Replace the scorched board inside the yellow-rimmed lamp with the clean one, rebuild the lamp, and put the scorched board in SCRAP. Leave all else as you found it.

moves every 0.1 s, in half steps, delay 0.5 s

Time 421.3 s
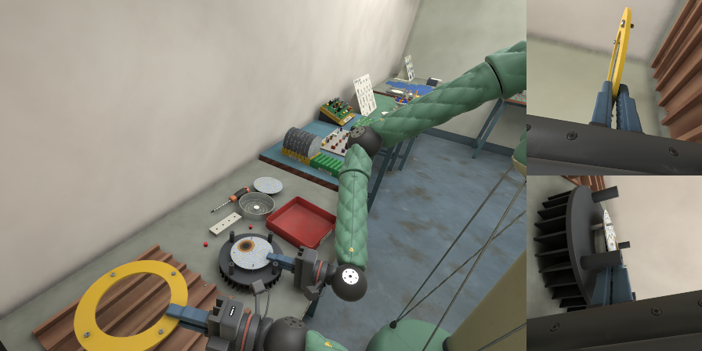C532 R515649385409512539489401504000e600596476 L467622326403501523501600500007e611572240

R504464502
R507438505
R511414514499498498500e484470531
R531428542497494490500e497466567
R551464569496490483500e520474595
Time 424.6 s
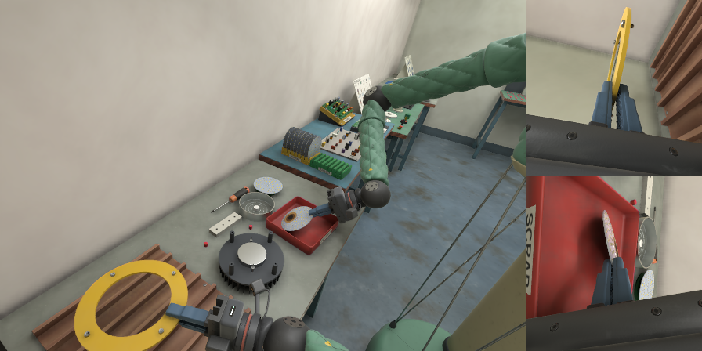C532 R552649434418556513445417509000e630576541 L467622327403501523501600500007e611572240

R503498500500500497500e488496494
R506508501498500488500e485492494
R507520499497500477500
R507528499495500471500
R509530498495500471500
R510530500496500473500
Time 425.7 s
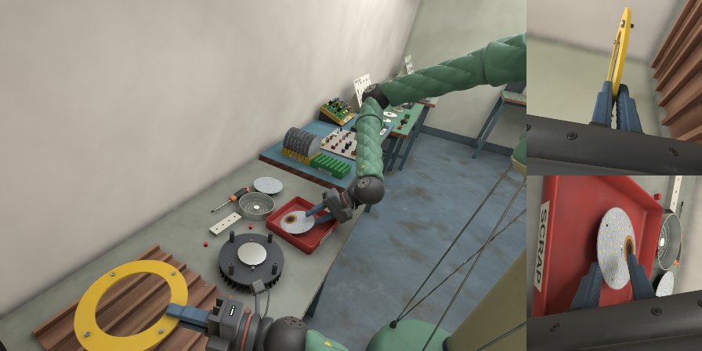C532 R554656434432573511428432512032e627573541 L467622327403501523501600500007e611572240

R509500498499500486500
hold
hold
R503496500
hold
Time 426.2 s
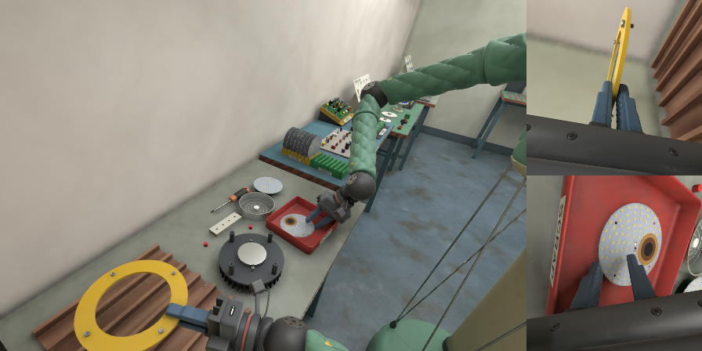C532 R556660434450586508415450514032e624570541 L467622327403501523501600500007e611572239

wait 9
R508484501
R517466499
R529440497
R531422500498500501497
R509434534501500507500
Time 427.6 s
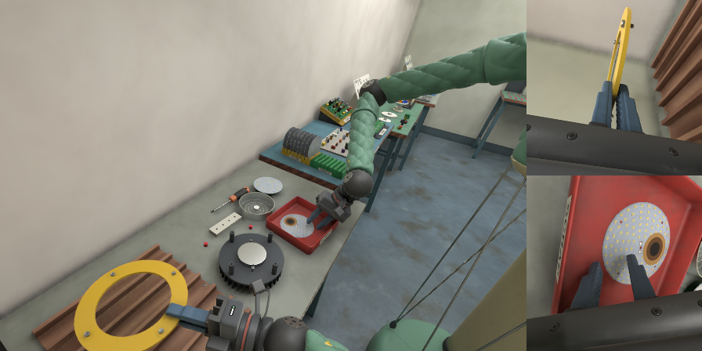C532 R557661434454589508413453514032e624570541 L467622327403501523501600500007e611572239

R480458568502498512500e526456541
R463480591503498516500e535456546
R457488596502498519500e541462544
R460494600502500519500e544468542
R462492596502500519496e542470536
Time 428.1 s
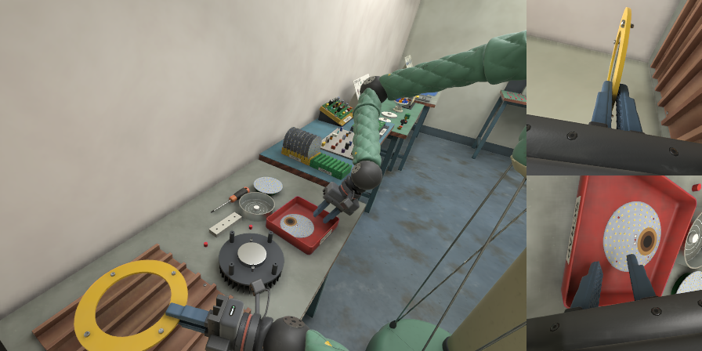C532 R562648434453588507413453514032e627564547 L467622327403501523501600500007e611572239

R460492597504498517500e542472533
R460492594504498517500e538474528
R460494597504498520500e536476525
R464502589502498519500
R470530571503500513500
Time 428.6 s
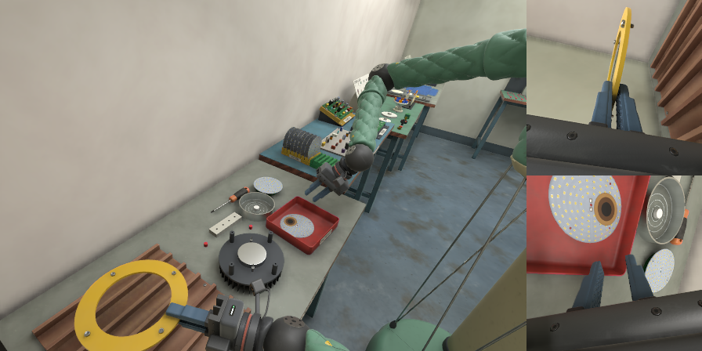C532 R552644457441580508421440512025e639554559 L467622327403501523501600500007e611572239

R482552545502500509500
R494544521
L502494499501500502500
hold
hold
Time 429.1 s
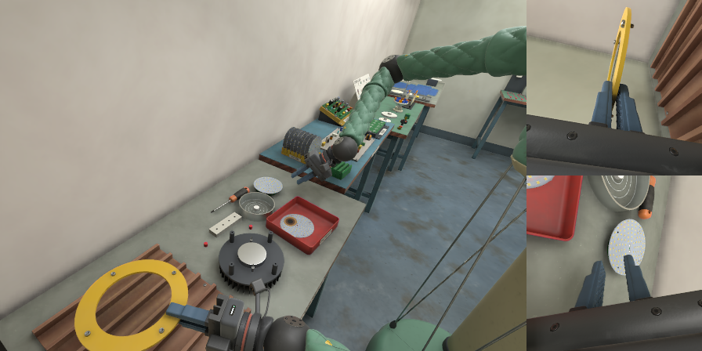C532 R541644482429570509431428509025e649548566 L467621327403501523501600500007e611572240

R502496499
hold
hold
hold
hold
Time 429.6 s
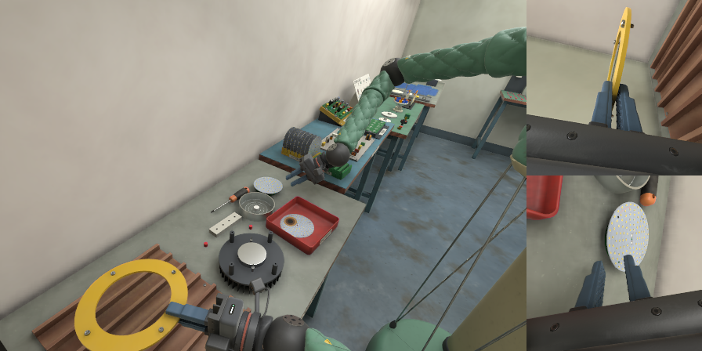C532 R539651486427568510433426509025e650551565 L467621327403501523501600500007e611572240

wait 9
R500500497
R484512500
R470526501500502503500
R466530502
R471526503
R478518502
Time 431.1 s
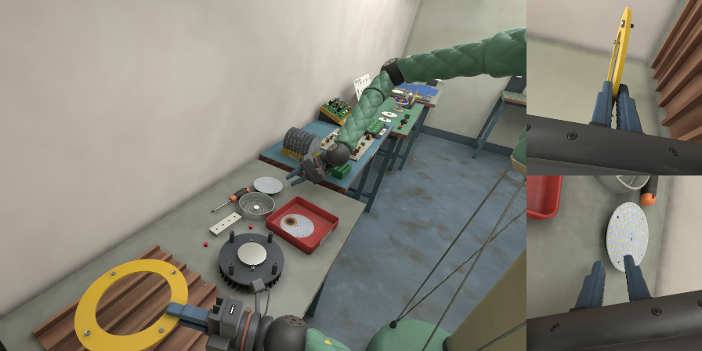C532 R539651486427568510433426509025e650551565 L467621327403501523501600500007e611572240

R484512500
R491504502
R498500501
hold
R503496497500500500475
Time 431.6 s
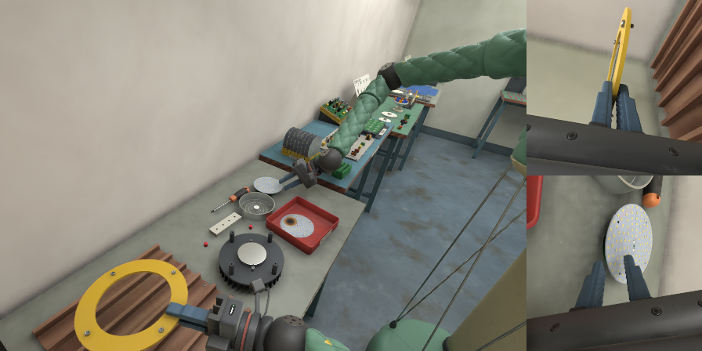C532 R532658487426567510434426510025e645556561 L467622327403501523501600500007e611572240

R502496499
hold
hold
hold
hold
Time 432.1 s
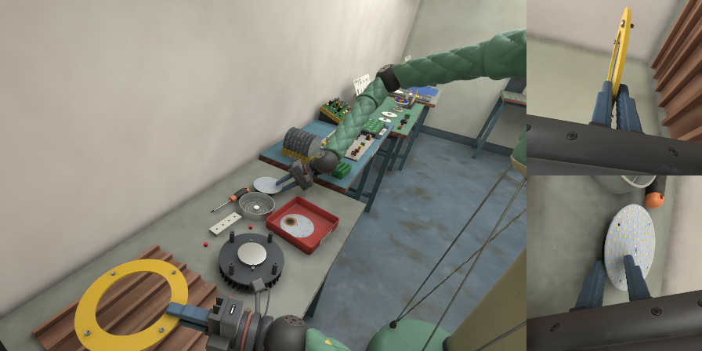C532 R530660487426567510434426510025e644557560 L467621327403501523501600500007e611572239

hold
hold
hold
hold
hold
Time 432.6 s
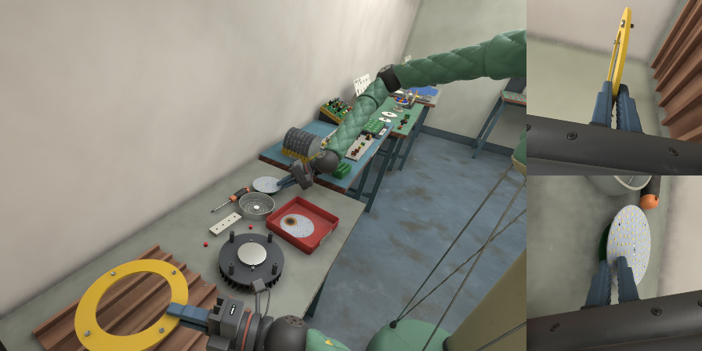C532 R530659487424565511436424509010e645557560 L467621327403501523501600500007e611572240

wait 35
R500492500501500504500e489498496
R497476500503498513500
R496468501502498519500
R496466501504500520500
R497468503504500520500
R497462497502500519500
R498450478501500514500
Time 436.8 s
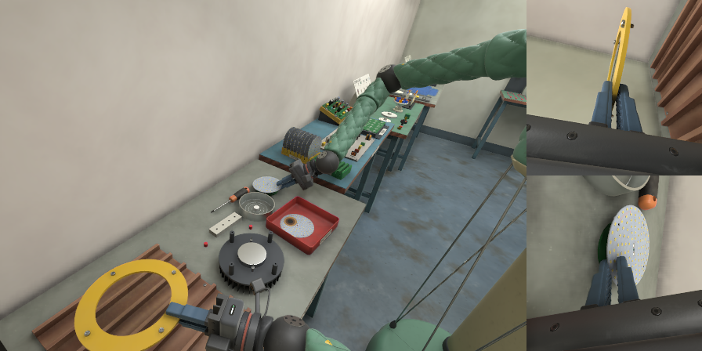C532 R529657487421561511440420509007e646557561 L467621327403501523501600500007e611572240

R495436455502504509500
R492448427502506506500e455522470
R492474404502506506500e440542451
R490488389502508509500e436560436
R487488392503508510500e436564428
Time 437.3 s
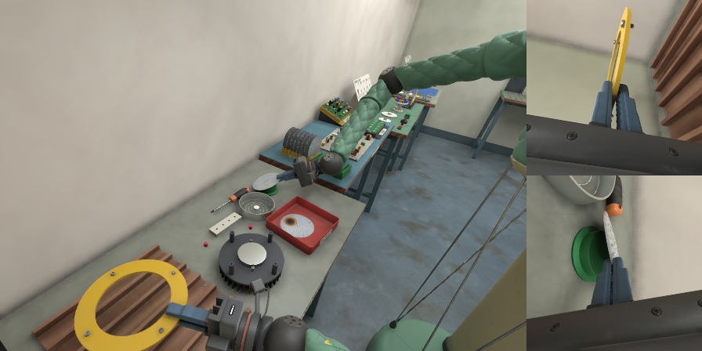C532 R527647487411543512457410506000e649559561 L467621327403501523501600500007e611572239

R489488391503508510500e435562424
R491488397503508510500e439558421
R491488397503508510500e440558417
R490488395502508509500e441556411
R490488395502508509500e443552407
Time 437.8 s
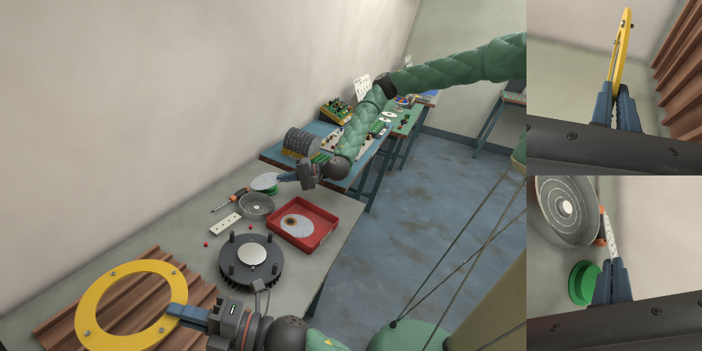C532 R525639468409538517463407506000e640566554 L467621327403501523501600500007e611572240

R490486395503508510500e446550402
R491488397503508510500e449546399
R491488397502508509500e451542395
R490488395502508509500e452540393
R491488397503508510500e455536390
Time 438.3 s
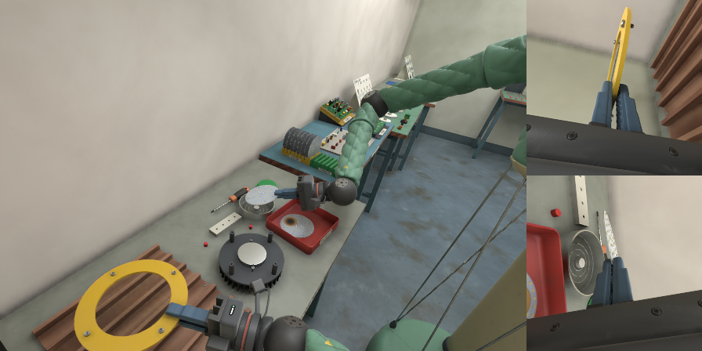C532 R521636437408529526472404506000e623583529 L467621327403501523501600500007e611572239

R492488398503508510500e459530389
R491490399502508509500e465526387
R491506407501506507500e472528389
R494522423501506507500e482526401
R499530457
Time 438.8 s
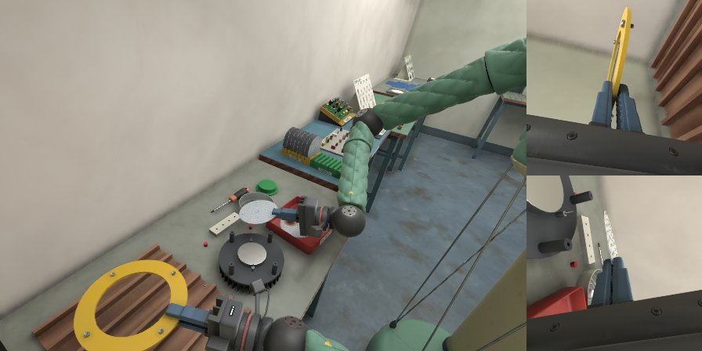C532 R518634412408521532480402506000e613592509 L467621326403501523501600500007e611572239

R501530486
R501530504
R503526503
R501516502
hold
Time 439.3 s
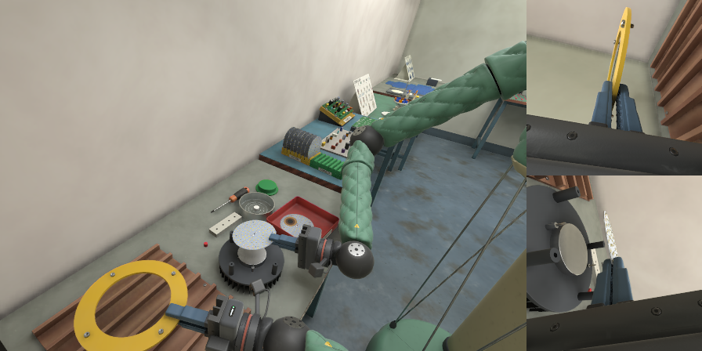C532 R515636385409513539488401505000e606600480 L467622326403501523501600500007e611572239

hold
hold
hold
hold
hold
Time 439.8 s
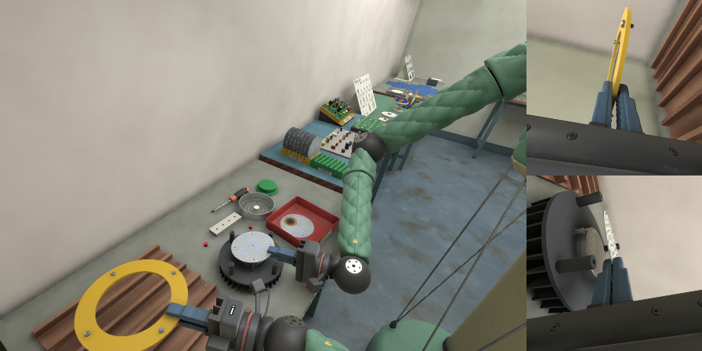C532 R515643385409513539488401505000e607602478 L467621327403501523501600500007e611572239

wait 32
R504500502
R504504502
hold
R501500502501502502500
hold
hold
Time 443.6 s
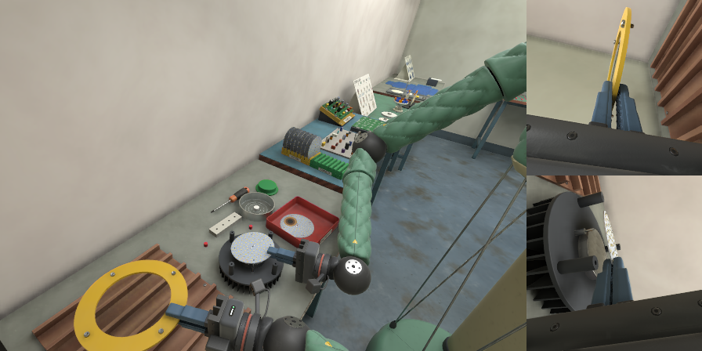C532 R515643385409513539488401505000e607602478 L467621326403501523501600500007e611572239

hold
hold
hold
hold
hold
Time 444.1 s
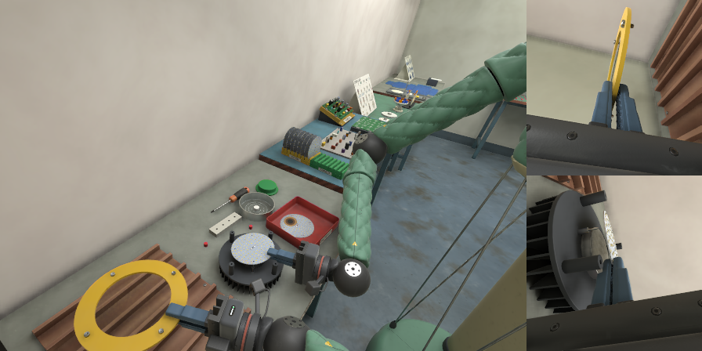C532 R515644385409513540488401505000e608603477 L467622326403501523501600500007e611572239

hold
R503502503
R503508503500498500500
R501512502
R501510502
R503510500
R503510503e496500485
R503512503e496500485
R503510503
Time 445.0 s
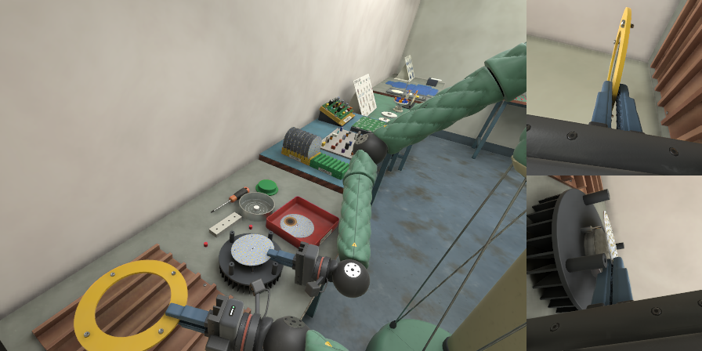C532 R515646385409513539488401504000e608603477 L467621326403501523501600500007e611572239

R503508500499500498500
hold
hold
hold
hold
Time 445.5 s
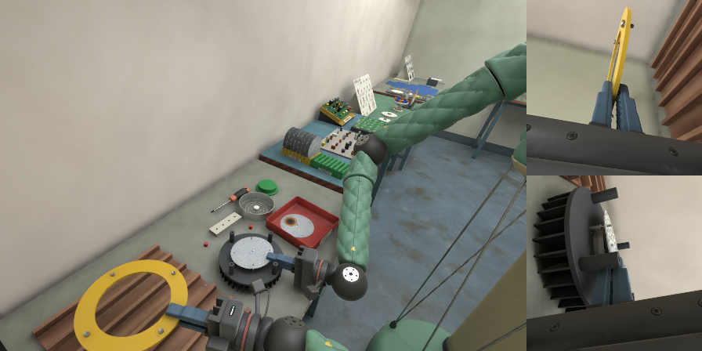C532 R515649385409512539489401504000e608604476 L467621326403501523501600500007e611572239

hold
hold
R503502503496500495512
hold
hold
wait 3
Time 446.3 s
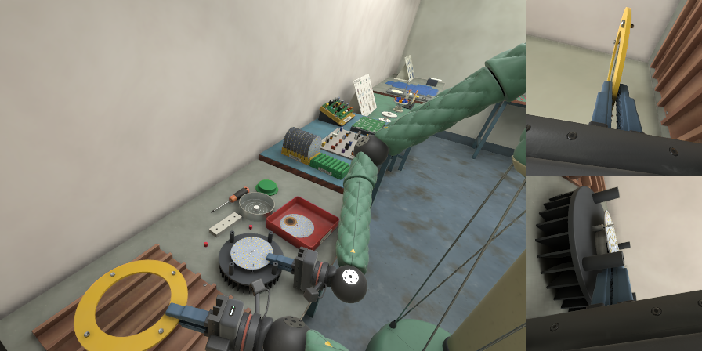C532 R515650385409511540490401504001e608604476 L467621327403501523501600500007e611572240

hold
hold
hold
hold
hold
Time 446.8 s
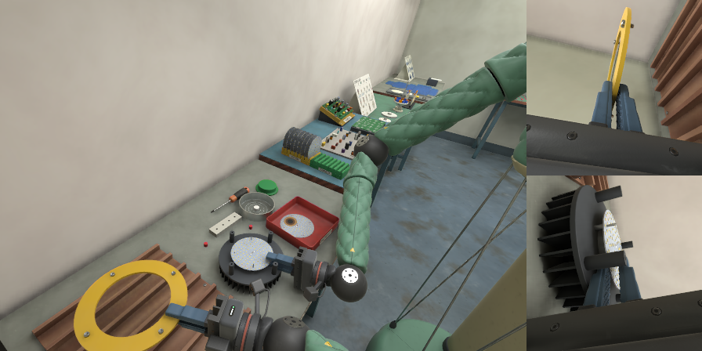C532 R515650385409513540488401505013e609604476 L467621326403501523501600500007e611572240

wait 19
R510496497
R518496493
R522496492
R521492494
R519462495
R516428497e482482509
R510402500e474472516
R505400506500500497503e475470520
R497424528494500487500e486474534
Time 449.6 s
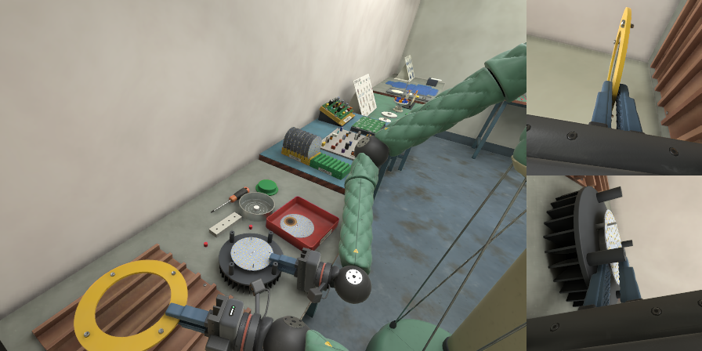C532 R518650384409513539488401505013e610605476 L467621326403501523501600500007e611572239

R492458553490500475504
R487488567485500469500
R487508570485500466503
R487516570485500466500
R487518570484500464500e512484550
